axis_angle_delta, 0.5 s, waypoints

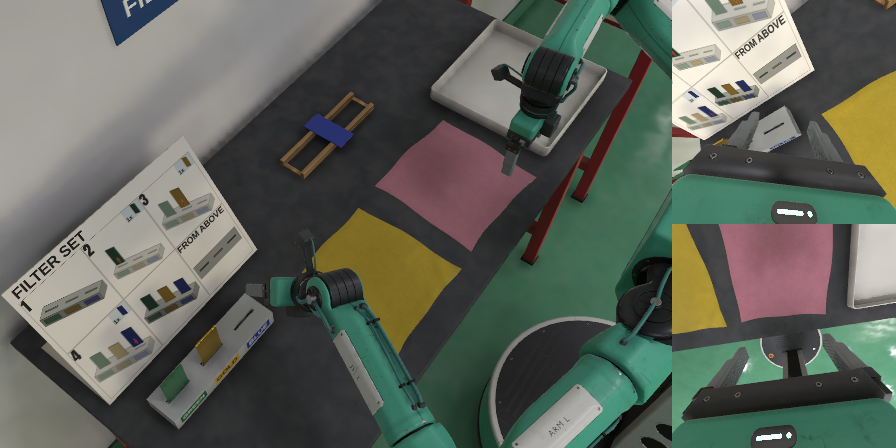R 421 -9 206, 0 0 -100, 0 -100 0, 110. L 656 490 126, 71 -1 -71, -49 -73 -48, 72. Base. Camera 191 919 1267, 33 -45 -83, -81 -59 0

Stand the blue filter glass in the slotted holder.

right position: -0.1 0.0 0.0; rotation: 0.67 -0.73 0.12 0.1
left position: 3.8 -14.5 0.1; rotation: 0.70 -0.01 -0.71 44.4
base: 0.0 0.0 0.0
